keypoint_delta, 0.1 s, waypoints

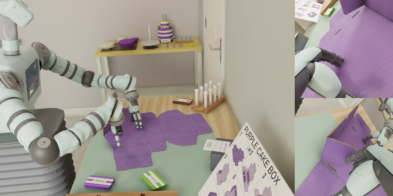R -168 670 1140, 8 99 -7, -5 7 100, 59, tips 13 -10 103, 12 86 105, 5 37 63. L -113 720 1373, 2 100 -3, -33 3 94, 78, tips 14 1 104, 18 -89 104, 4 -90 105. Base. Camera 1533, -3 40 92, 100 8 0

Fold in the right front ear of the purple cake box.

R489507530480500494480501503t500500500i500505498m500500499 L501512497494498511497504503t502505499i500500500m501495501 B500500500
